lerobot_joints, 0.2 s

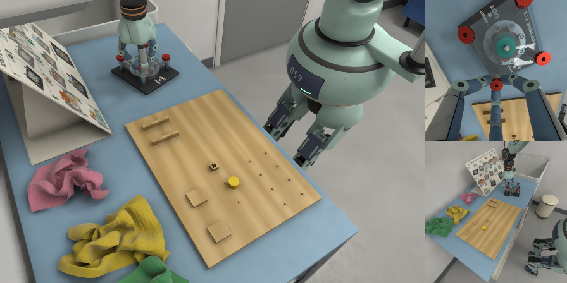R joints 21 40 89 3 45 -162, 509 -198 77, 0 0 -100, -76 65 0, 19, tips 0 -17 147, 15 9 147, -16 8 146. Torso joints 289. Base. Camera 740 479 606, -38 -52 -77, -85 53 6
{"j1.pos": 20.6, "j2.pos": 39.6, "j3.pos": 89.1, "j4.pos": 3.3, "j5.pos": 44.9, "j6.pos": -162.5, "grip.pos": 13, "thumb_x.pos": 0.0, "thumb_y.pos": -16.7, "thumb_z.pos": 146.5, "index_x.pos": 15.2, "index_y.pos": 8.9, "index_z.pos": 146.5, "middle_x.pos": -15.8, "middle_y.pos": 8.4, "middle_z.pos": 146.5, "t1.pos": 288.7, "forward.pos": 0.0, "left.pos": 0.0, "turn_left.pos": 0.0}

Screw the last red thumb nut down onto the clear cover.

{"j1.pos": 20.6, "j2.pos": 39.5, "j3.pos": 89.2, "j4.pos": 3.1, "j5.pos": 44.6, "j6.pos": -162.1, "grip.pos": 3, "thumb_x.pos": 0.0, "thumb_y.pos": -8.9, "thumb_z.pos": 142.8, "index_x.pos": 7.2, "index_y.pos": 2.0, "index_z.pos": 141.5, "middle_x.pos": -6.8, "middle_y.pos": 3.9, "middle_z.pos": 142.2, "t1.pos": 288.7, "forward.pos": -0.1, "left.pos": 0.0, "turn_left.pos": 0.0}
